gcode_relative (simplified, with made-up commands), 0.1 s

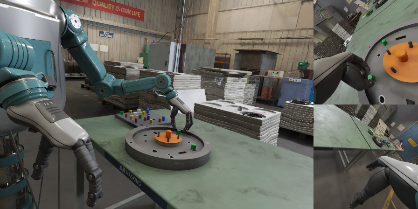R 473 -206 137, 0 0 -100, 100 0 0, 96, tips 15 -12 123, 21 106 124, 4 106 125. L 528 410 59, 0 0 -100, -100 -1 0, 28, tips 15 -25 124, 24 -68 126, 6 -68 125. Base. Camera 693 -434 342, -31 93 -21, 94 34 9

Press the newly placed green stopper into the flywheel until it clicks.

T2 G91 G1 X6.7 Y0.6 Z0.5 A0.0 B0.0 C0.0 S27.8
